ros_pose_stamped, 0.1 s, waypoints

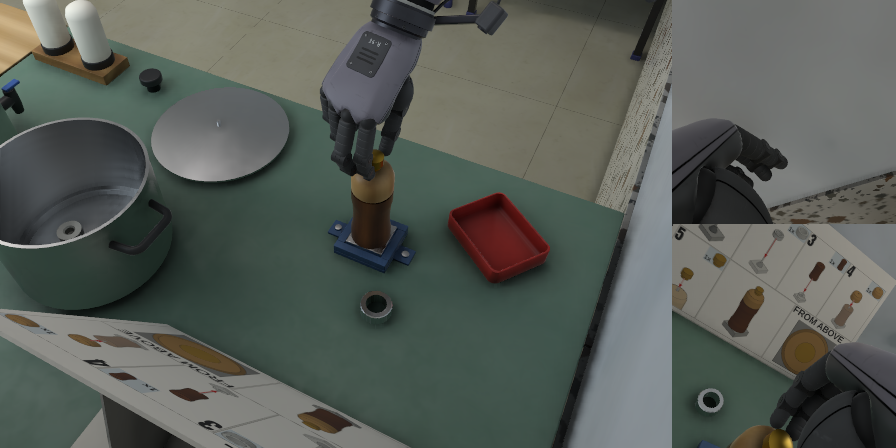R 371 -320 158, 0 0 -100, -49 -87 0, 25, tips 15 27 124, 22 67 125, 5 67 125, -11 40 66, -27 38 59. L 637 -18 204, 0 0 -100, -100 0 0, 96, tips 15 12 123, 26 -105 124, 5 -106 125, -16 -106 122, -40 -102 103. Base. Camera 411 -810 644, -11 62 -78, 99 15 -2
right_pose: {position: {x: 0.3711, y: -0.3201, z: 0.1578}, orientation: {x: -0.967, y: 0.254, z: 0.002, w: 0.002}}
right_gripper: {position: 0.0251}
right_thumb: {thumb_x: 0.0154, thumb_y: 0.0268, thumb_z: 0.1244}
right_index: {index_x: 0.0223, index_y: 0.0673, index_z: 0.1253}
right_middle: {middle_x: 0.0050, middle_y: 0.0665, middle_z: 0.1250}
right_ring: {ring_x: -0.0113, ring_y: 0.0404, ring_z: 0.0659}
right_little: {little_x: -0.0270, little_y: 0.0376, little_z: 0.0592}
left_pose: {position: {x: 0.6368, y: -0.0182, z: 0.2037}, orientation: {x: -0.707, y: 0.707, z: 0.000, w: 0.000}}
left_gripper: {position: 0.0960}
left_thumb: {thumb_x: 0.0150, thumb_y: 0.0120, thumb_z: 0.1231}
left_index: {index_x: 0.0259, index_y: -0.1054, index_z: 0.1244}
left_middle: {middle_x: 0.0050, middle_y: -0.1062, middle_z: 0.1253}
left_ring: {ring_x: -0.0161, ring_y: -0.1063, ring_z: 0.1217}
left_little: {little_x: -0.0397, little_y: -0.1020, little_z: 0.1032}
base: {forward: 0.0000, left: 0.0000, turn_left: 0.000}

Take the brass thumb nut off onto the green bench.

right_pose: {position: {x: 0.3711, y: -0.3200, z: 0.1577}, orientation: {x: -0.967, y: 0.253, z: 0.003, w: 0.001}}
right_gripper: {position: 0.0204}
right_thumb: {thumb_x: 0.0154, thumb_y: 0.0303, thumb_z: 0.1244}
right_index: {index_x: 0.0223, index_y: 0.0639, index_z: 0.1253}
right_middle: {middle_x: 0.0050, middle_y: 0.0640, middle_z: 0.1250}
right_ring: {ring_x: -0.0114, ring_y: 0.0404, ring_z: 0.0660}
right_little: {little_x: -0.0274, little_y: 0.0380, little_z: 0.0584}
left_pose: {position: {x: 0.6369, y: -0.0181, z: 0.2039}, orientation: {x: -0.707, y: 0.707, z: 0.000, w: 0.000}}
base: {forward: 0.0001, left: 0.0000, turn_left: 0.000}
